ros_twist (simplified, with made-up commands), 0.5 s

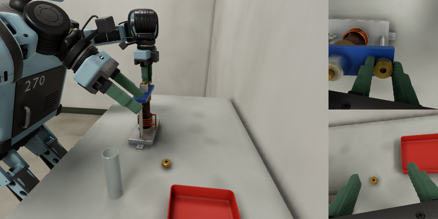R 527 -260 1100, 73 14 -67, 18 -98 0, 70. L 485 64 1046, 0 2 -100, 19 98 2, 27. Base. Camera 628 -630 1251, -10 90 -42, 99 11 1

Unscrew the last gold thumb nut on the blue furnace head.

right_twist: {linear: {x: 0.000, y: 0.000, z: 0.000}, angular: {x: 0.00, y: 0.00, z: 0.00}}
right_gripper: {position: 0.070}
left_twist: {linear: {x: -0.001, y: 0.001, z: 0.002}, angular: {x: -0.02, y: -0.04, z: 2.07}}
left_gripper: {position: 0.000}
cmd_vel: {linear: {x: 0.000, y: 0.000}, angular: {z: 0.000}}
